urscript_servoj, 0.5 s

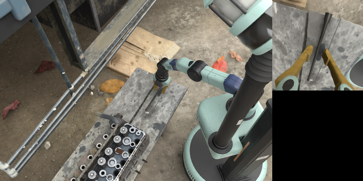R joints -36 90 35 1 50 -102, 399 248 342, 6 7 -100, -69 -72 -9, 30. Torso joints 326. Camera -350 468 1484, 56 -6 -83, -22 -97 -7
servoj([-0.6206, 1.5683, 0.6158, 0.0259, 0.8712, -1.7720])
rq_move(179)
set_torso([0.326])

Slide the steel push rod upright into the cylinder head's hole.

servoj([-0.6214, 1.6172, 0.5443, 0.0236, 0.8953, -1.7687])
rq_move(255)
